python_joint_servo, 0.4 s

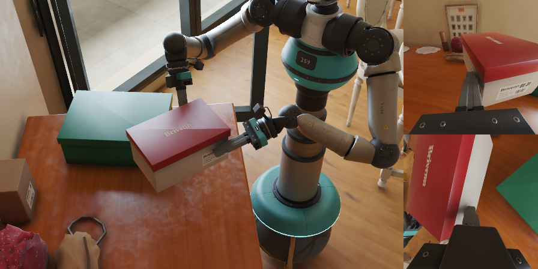R joints 9 45 11 123 73 -95 42, 382 -228 208, 39 46 -80, -14 -83 -54, 0. L joints 33 32 -64 126 -6 -54 -123, 439 -58 213, 79 -53 -30, -53 -84 7, 0. Torso joints 222. Camera 1218 547 1236, -55 -47 -70, -63 78 -3
right.servo_j([0.152, 0.779, 0.186, 2.152, 1.281, -1.654, 0.729])
right.gripper.move(0.000)
left.servo_j([0.575, 0.556, -1.110, 2.196, -0.113, -0.937, -2.150])
left.gripper.move(0.000)
torso.move(0.222)

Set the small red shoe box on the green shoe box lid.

right.servo_j([-0.035, 0.818, 0.504, 2.151, 1.336, -1.678, 0.746])
left.servo_j([0.788, 0.364, -1.221, 1.984, 0.102, -0.802, -2.248])
